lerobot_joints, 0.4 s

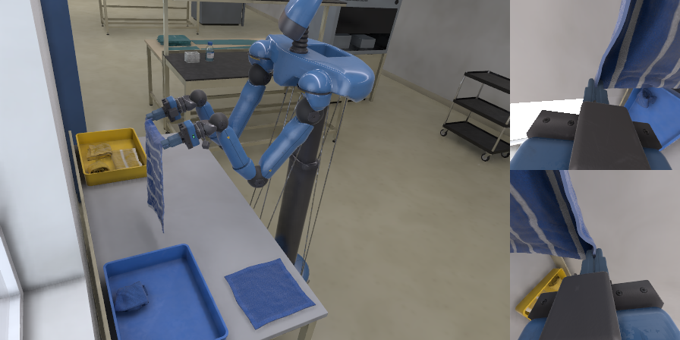R joints -14 23 129 -14 -81 -83, 637 -131 1335, 95 -1 -31, 31 -1 95, 5. L joints -17 23 128 -15 -80 -82, 640 107 1335, 95 -2 -30, -30 0 -95, 3. Torso joints 796. Base. Camera 971 1324 2045, -44 -72 -54, -88 45 11
{"right_j1.pos": -14.1, "right_j2.pos": 22.8, "right_j3.pos": 129.4, "right_j4.pos": -14.3, "right_j5.pos": -81.0, "right_j6.pos": -82.7, "right_grip.pos": 5, "left_j1.pos": -16.9, "left_j2.pos": 23.4, "left_j3.pos": 127.8, "left_j4.pos": -15.3, "left_j5.pos": -80.0, "left_j6.pos": -82.1, "left_grip.pos": 3, "t1.pos": 796.4, "forward.pos": 0.0, "left.pos": 0.0, "turn_left.pos": 0.0}

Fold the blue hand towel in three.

{"right_j1.pos": -14.2, "right_j2.pos": 22.7, "right_j3.pos": 129.4, "right_j4.pos": -14.3, "right_j5.pos": -80.9, "right_j6.pos": -82.8, "right_grip.pos": 3, "left_j1.pos": -16.9, "left_j2.pos": 23.4, "left_j3.pos": 127.9, "left_j4.pos": -15.4, "left_j5.pos": -80.0, "left_j6.pos": -82.1, "left_grip.pos": 0, "t1.pos": 796.4, "forward.pos": 0.0, "left.pos": -0.1, "turn_left.pos": 0.0}
